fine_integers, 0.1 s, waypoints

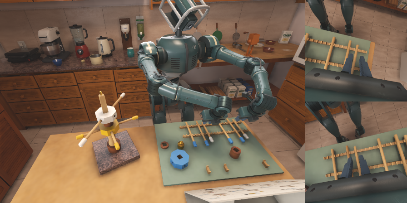R 447 -13 77, -47 11 -87, 23 97 0, 21. L 491 168 77, -48 11 -87, 23 97 -1, 21. Base. Camera 966 -483 655, -79 25 -56, 32 95 -3
44717,-1265,7689,-3025,-26186,-750,2083,49057,16764,7700,-3050,-26156,-709,2084,0,0,0

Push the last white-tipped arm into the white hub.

44717,-1265,5189,-3047,-26193,-769,2083,49057,16764,5200,-2962,-26177,-736,2084,-46,-1,8
